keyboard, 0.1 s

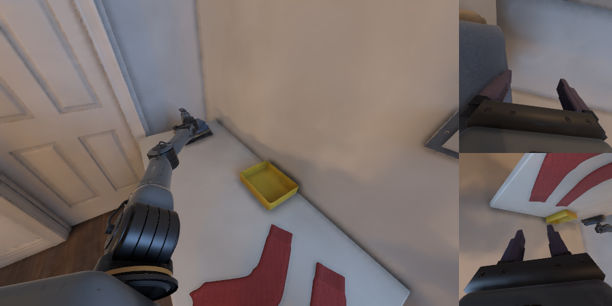R 312 426 -36, 11 57 81, -99 0 13, 46. L -323 455 990, -49 12 86, -7 -99 10, 93. Base. Head 80 38. Camera 598, 0 62 79, 100 0 0

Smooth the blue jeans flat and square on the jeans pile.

L> f2
